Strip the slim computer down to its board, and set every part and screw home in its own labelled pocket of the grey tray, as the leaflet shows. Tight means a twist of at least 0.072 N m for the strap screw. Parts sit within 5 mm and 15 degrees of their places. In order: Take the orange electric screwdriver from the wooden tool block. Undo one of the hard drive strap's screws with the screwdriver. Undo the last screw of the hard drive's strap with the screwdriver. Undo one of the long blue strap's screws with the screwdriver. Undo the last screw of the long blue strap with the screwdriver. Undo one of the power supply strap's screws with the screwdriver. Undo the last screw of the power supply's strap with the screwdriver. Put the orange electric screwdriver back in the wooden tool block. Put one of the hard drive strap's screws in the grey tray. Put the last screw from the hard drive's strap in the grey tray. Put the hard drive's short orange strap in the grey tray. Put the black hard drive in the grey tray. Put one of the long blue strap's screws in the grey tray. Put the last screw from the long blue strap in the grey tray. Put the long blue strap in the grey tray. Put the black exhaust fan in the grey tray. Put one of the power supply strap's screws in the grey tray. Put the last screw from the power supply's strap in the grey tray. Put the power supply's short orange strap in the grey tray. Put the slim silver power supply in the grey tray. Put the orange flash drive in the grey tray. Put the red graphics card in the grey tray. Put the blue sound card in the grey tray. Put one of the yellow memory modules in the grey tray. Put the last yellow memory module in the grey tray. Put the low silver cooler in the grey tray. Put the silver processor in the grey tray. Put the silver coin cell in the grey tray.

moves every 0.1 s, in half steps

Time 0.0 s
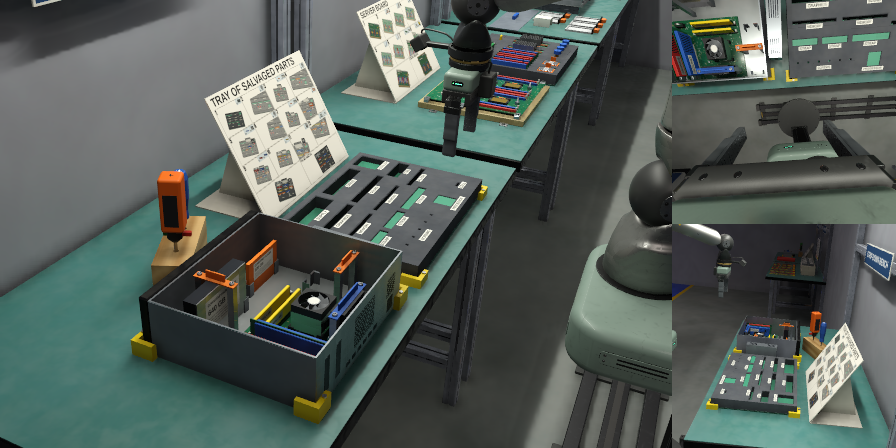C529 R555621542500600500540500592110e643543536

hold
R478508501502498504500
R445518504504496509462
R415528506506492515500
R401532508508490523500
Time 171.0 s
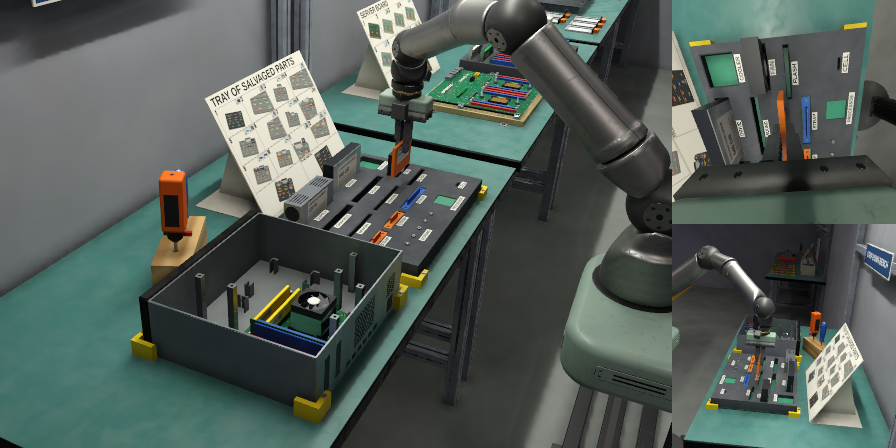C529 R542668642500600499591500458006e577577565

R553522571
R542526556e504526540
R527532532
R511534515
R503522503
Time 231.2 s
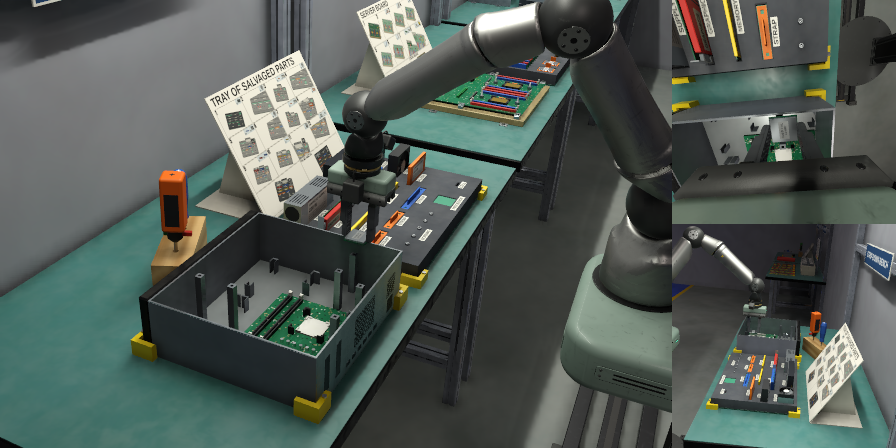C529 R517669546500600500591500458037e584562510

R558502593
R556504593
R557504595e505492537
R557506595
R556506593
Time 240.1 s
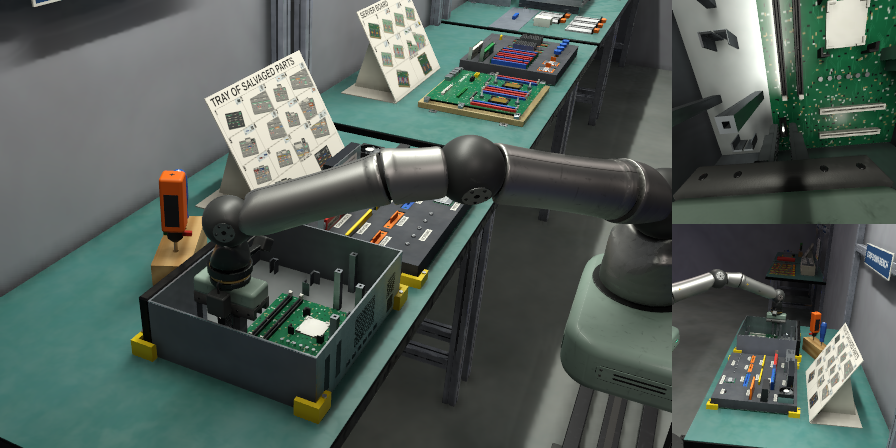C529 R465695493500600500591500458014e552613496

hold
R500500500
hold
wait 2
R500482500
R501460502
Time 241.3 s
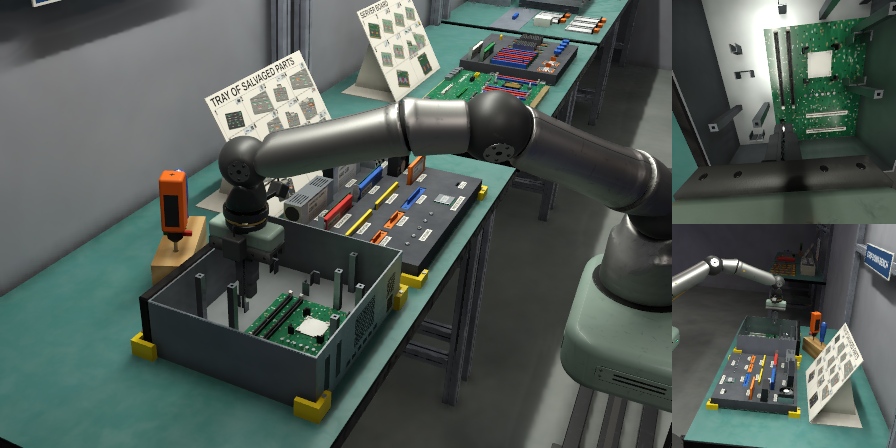C529 R472673503499600500591500458002e559596497

R559460581
R562474587
R563484588
R563492590
R565496589
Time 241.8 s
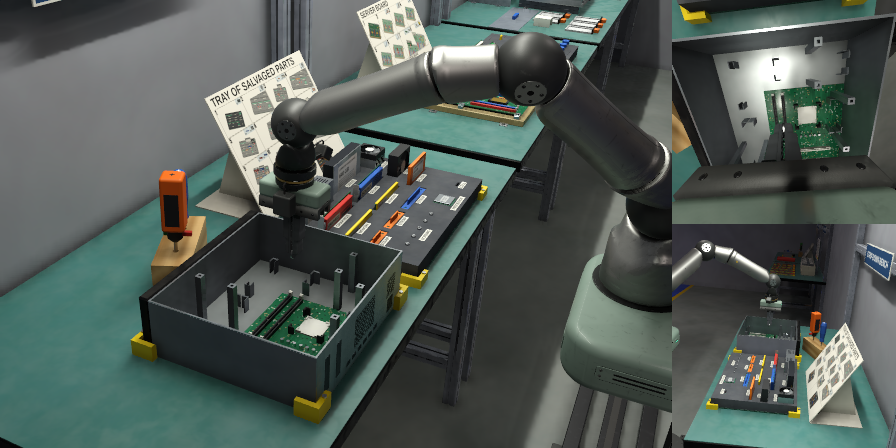C529 R489667527500600500591500458002e569577503

R564500588
R565500589
R565500589
R563502588e520474531
R563502590e518478531
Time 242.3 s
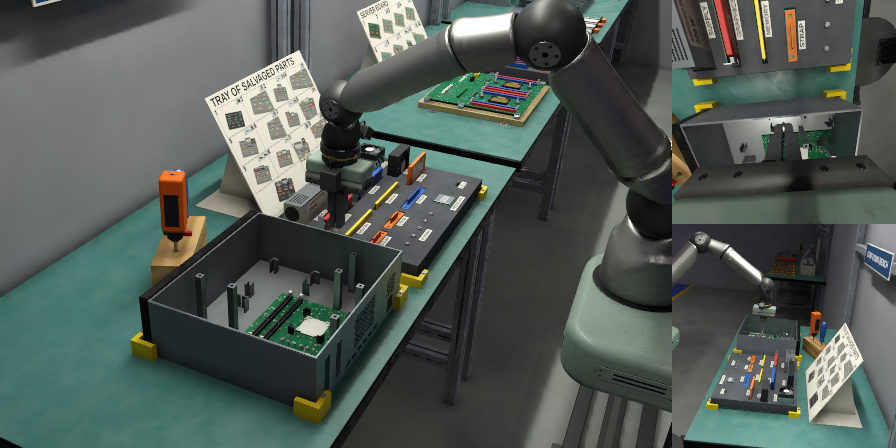C529 R507668552500600500591500458002e576567513

R563502588
R563500590
R565500589
R565502589
R563502590
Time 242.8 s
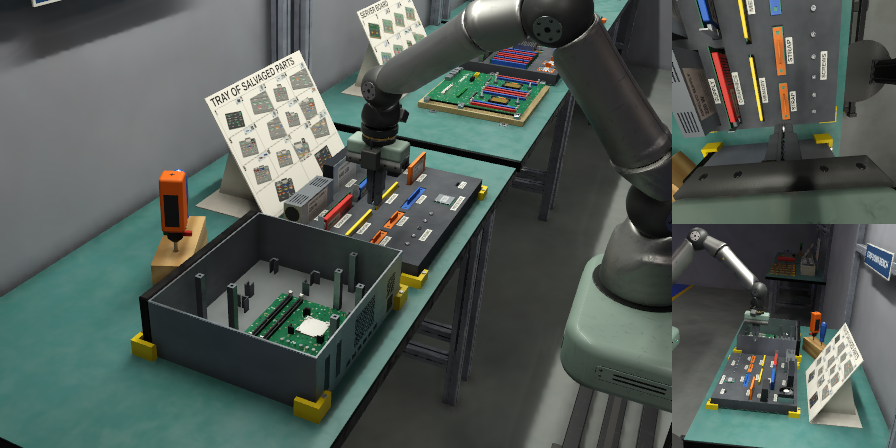C529 R525668577500600500591500458002e581562524

R563502588
R564500588
R565500589
R565502589
R563502588
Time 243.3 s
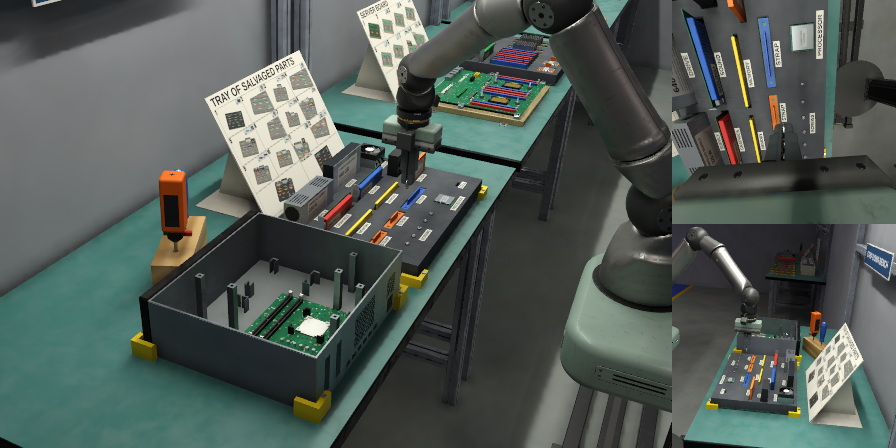C529 R542668602500600500591500458002e584561537

R563502590
R565502589e499510548
R565504589e499514548
R563506588
R563512588
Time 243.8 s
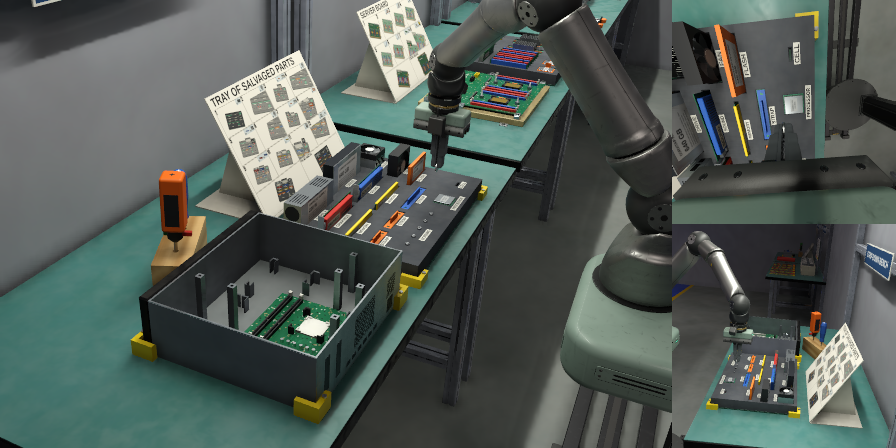C529 R560670627500600500591500458002e585564552

R563518588
R561526585
R551536572
R538544553
R523550532
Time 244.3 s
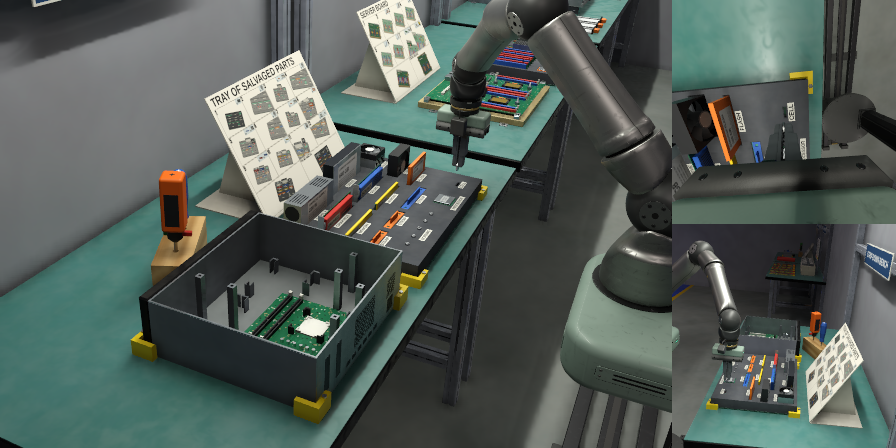C529 R574679646500600499591500458002e585572569

R510550513
R503530503
R500508500
hold
hold
R500506500
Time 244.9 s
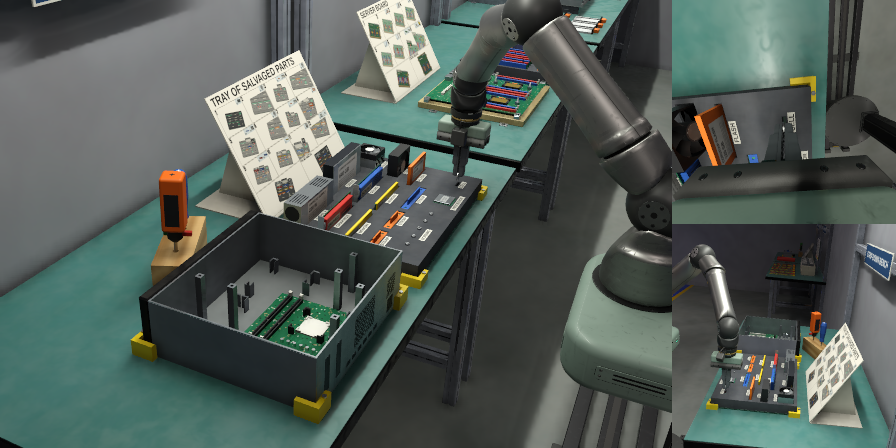C529 R574685647500600500591500458002e584575573

R502512499
R502516499
R499514498
R499516498
R500518500
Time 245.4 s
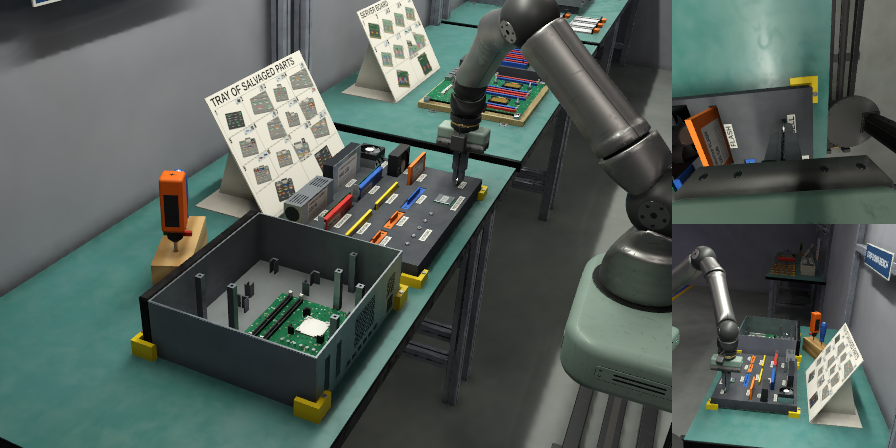C529 R574688646500600500591500458002e584577574

R501516502
R500504500
R500500500500498500500
hold
hold
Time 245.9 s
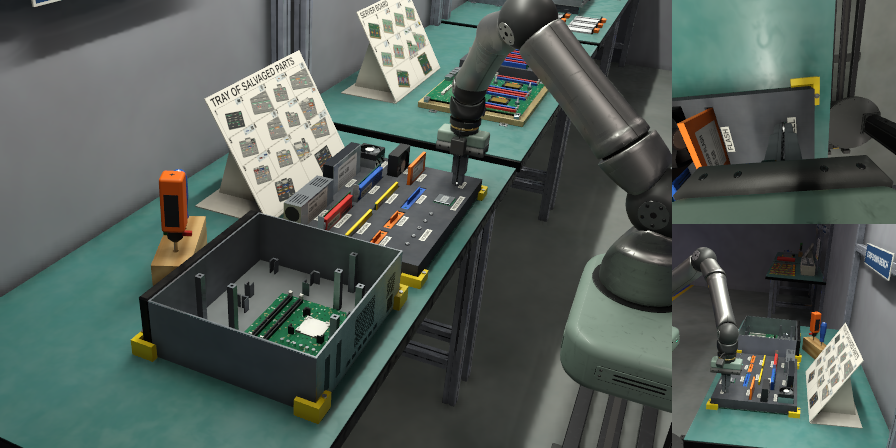C529 R574690647500600500591500459002e583577575

R500500500500500500513
hold
hold
hold
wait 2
R499474498
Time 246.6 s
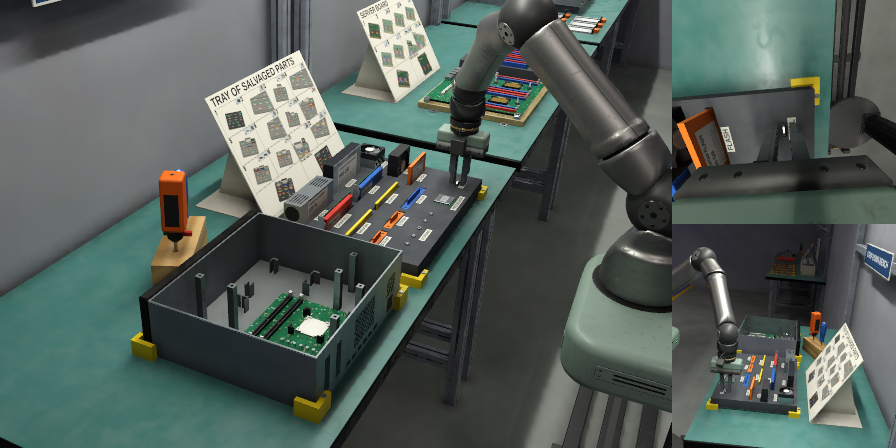C529 R574690647500600500591500459015e583577575

R501448497500500500540
R507432497500500500540
R515426495500500500540
R522414490500500500540
R526410489500500500537e527460462
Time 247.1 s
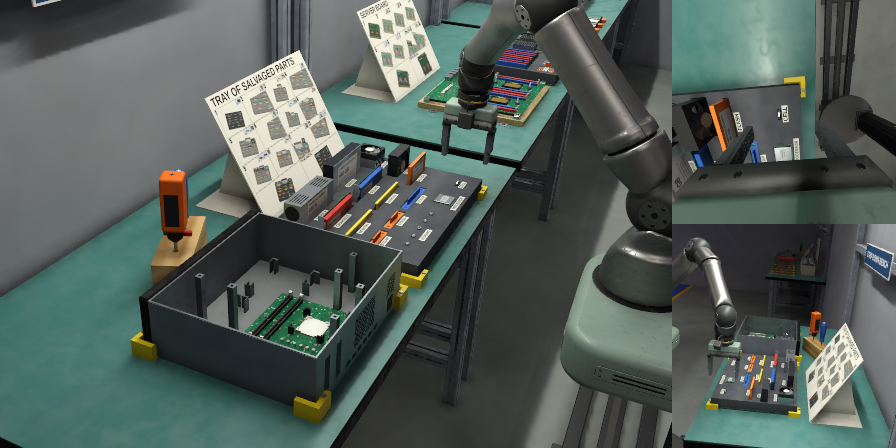C529 R577671645500600500591500459095e589568567

R522420490e523468468
R517438493
R511466495
hold
hold
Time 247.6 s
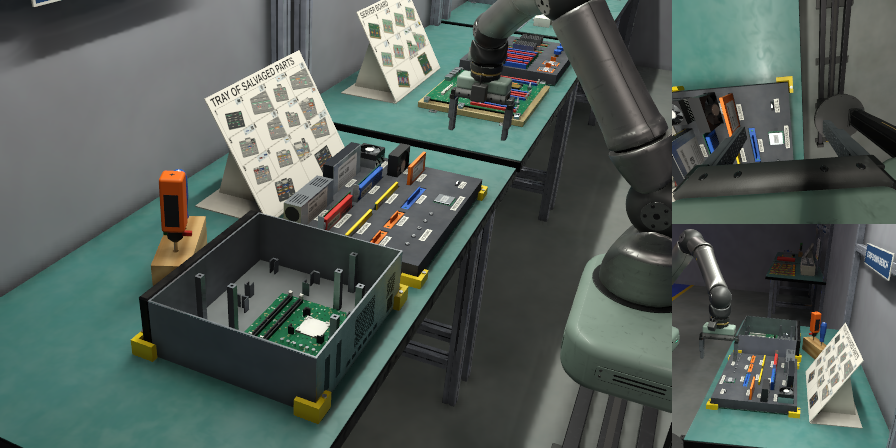C529 R581658643500600500591500459110e594562562

hold
hold
hold
hold
hold
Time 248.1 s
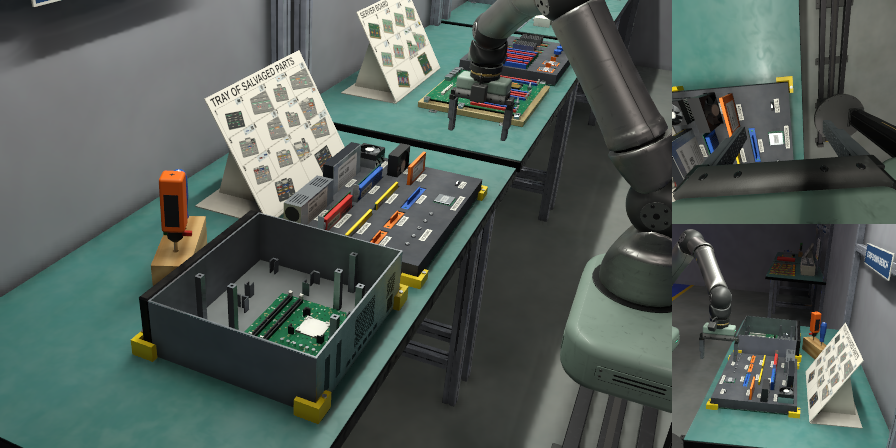C529 R581658643500600500591500459110e594562562

hold
hold
hold
hold
hold
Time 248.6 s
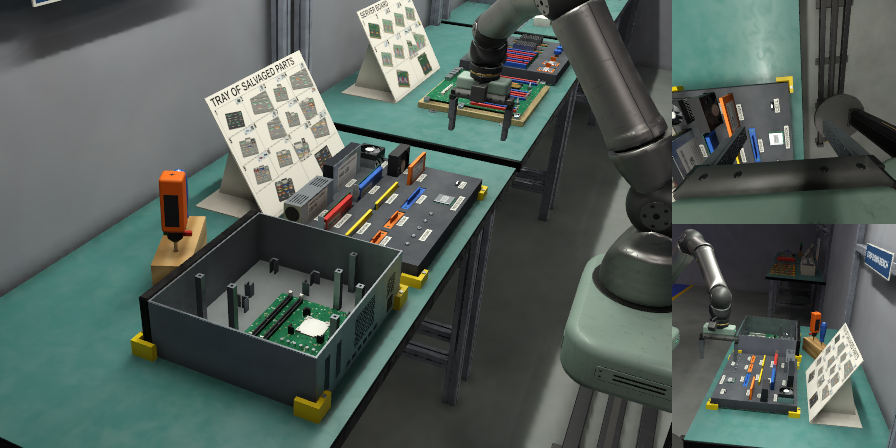C529 R581658643500600500591500459110e594562562

done
